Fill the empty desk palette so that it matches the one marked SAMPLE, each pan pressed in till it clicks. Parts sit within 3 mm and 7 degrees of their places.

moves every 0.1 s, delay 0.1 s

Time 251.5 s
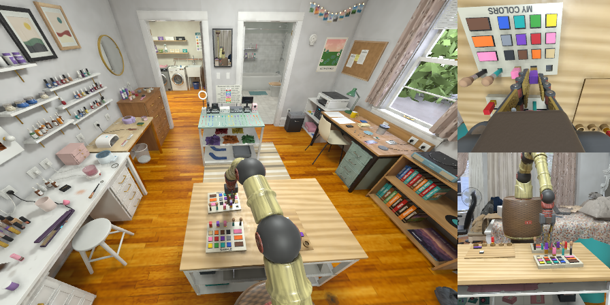C538 R509747421501600499599499513019e525602350

hold
hold
hold
hold
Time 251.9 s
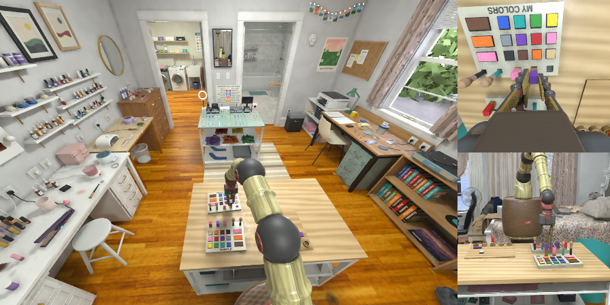C538 R508749421500600500599500513019e525603350

hold
R502498498
hold
hold
hold
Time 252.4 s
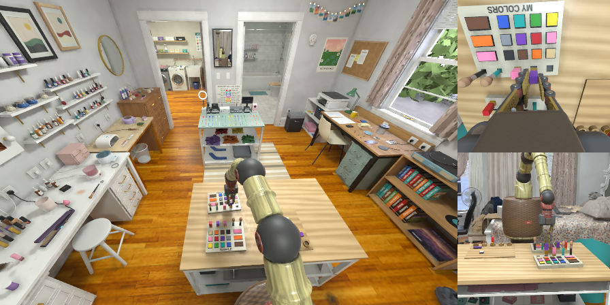C538 R508749421500600500599500513019e525603350

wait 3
R501499500
R501500501
R501503501
R501506500
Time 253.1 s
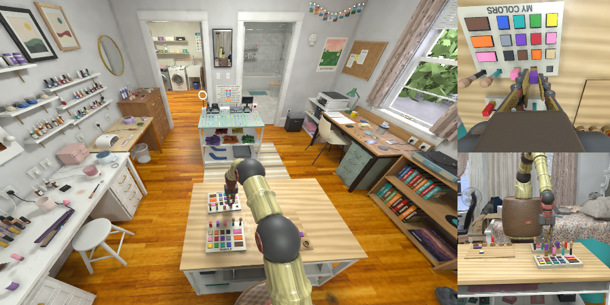C538 R508749421500600500599500513019e525603351

R501508499
R501507499
R501504499
hold
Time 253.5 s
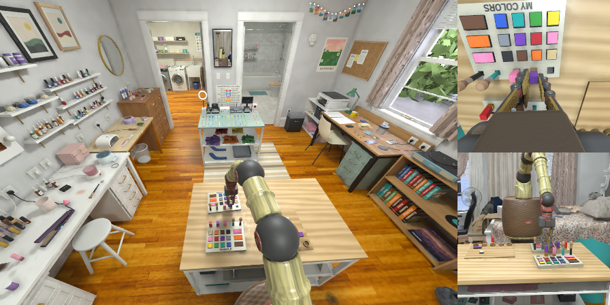C538 R508753421500600500599500513019e525606352

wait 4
R501498500
hold
hold
R501503500
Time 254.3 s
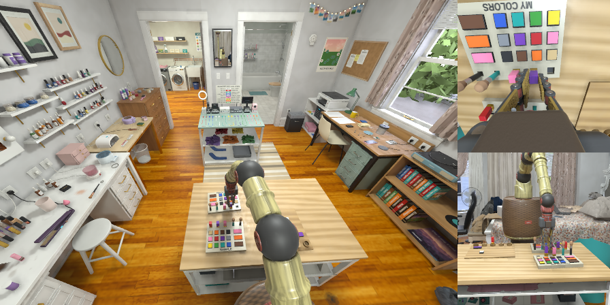C538 R508753421500600499599500513019e525607352

R501508500
R501507500
R501502500
hold
